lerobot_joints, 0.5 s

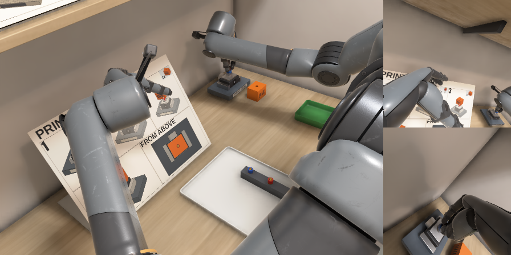R joints 37 16 -9 60 -15 -90 84, 666 -375 96, 0 0 -100, 25 -97 0, 4, tips 17 36 123, 24 55 124, 6 56 125, -13 41 58. L joints 12 51 -9 114 -112 44 -126, 558 106 307, 16 -81 -56, -99 -16 -5, 96, tips 17 13 122, 29 -106 123, 6 -107 125, -18 -107 121. Torso joints 721. Base. Camera 56 504 684, 53 -57 -63, -77 -63 -7
{"right_j1.pos": 36.6, "right_j2.pos": 16.2, "right_j3.pos": -8.9, "right_j4.pos": 60.0, "right_j5.pos": -15.2, "right_j6.pos": -90.0, "right_j7.pos": 83.9, "right_grip.pos": 4, "right_thumb_x.pos": 16.6, "right_thumb_y.pos": 35.7, "right_thumb_z.pos": 123.4, "right_index_x.pos": 24.2, "right_index_y.pos": 55.4, "right_index_z.pos": 124.3, "right_middle_x.pos": 5.6, "right_middle_y.pos": 56.2, "right_middle_z.pos": 125.0, "right_ring_x.pos": -13.3, "right_ring_y.pos": 40.7, "right_ring_z.pos": 58.5, "left_j1.pos": 12.4, "left_j2.pos": 51.2, "left_j3.pos": -8.6, "left_j4.pos": 113.5, "left_j5.pos": -111.9, "left_j6.pos": 44.4, "left_j7.pos": -126.5, "left_grip.pos": 100, "left_thumb_x.pos": 16.8, "left_thumb_y.pos": 12.7, "left_thumb_z.pos": 122.0, "left_index_x.pos": 29.1, "left_index_y.pos": -106.0, "left_index_z.pos": 123.5, "left_middle_x.pos": 5.6, "left_middle_y.pos": -106.9, "left_middle_z.pos": 124.6, "left_ring_x.pos": -18.0, "left_ring_y.pos": -107.0, "left_ring_z.pos": 121.0, "t1.pos": 720.9, "forward.pos": 0.0, "left.pos": 0.0, "turn_left.pos": 0.0}

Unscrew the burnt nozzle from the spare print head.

{"right_j1.pos": 25.6, "right_j2.pos": 23.9, "right_j3.pos": -10.2, "right_j4.pos": 76.9, "right_j5.pos": -0.8, "right_j6.pos": -74.5, "right_j7.pos": 52.4, "right_grip.pos": 0, "right_thumb_x.pos": 19.2, "right_thumb_y.pos": 53.6, "right_thumb_z.pos": 116.5, "right_index_x.pos": 23.3, "right_index_y.pos": 47.7, "right_index_z.pos": 120.4, "right_middle_x.pos": 5.6, "right_middle_y.pos": 44.2, "right_middle_z.pos": 118.9, "right_ring_x.pos": -13.3, "right_ring_y.pos": 41.6, "right_ring_z.pos": 56.7, "left_j1.pos": 12.4, "left_j2.pos": 51.1, "left_j3.pos": -8.6, "left_j4.pos": 113.4, "left_j5.pos": -111.8, "left_j6.pos": 44.3, "left_j7.pos": -126.6, "left_grip.pos": 100, "left_thumb_x.pos": 16.8, "left_thumb_y.pos": 12.6, "left_thumb_z.pos": 122.0, "left_index_x.pos": 29.1, "left_index_y.pos": -105.9, "left_index_z.pos": 123.5, "left_middle_x.pos": 5.6, "left_middle_y.pos": -106.9, "left_middle_z.pos": 124.6, "left_ring_x.pos": -18.0, "left_ring_y.pos": -107.0, "left_ring_z.pos": 121.0, "t1.pos": 721.6, "forward.pos": 0.0, "left.pos": 0.0, "turn_left.pos": 0.0}
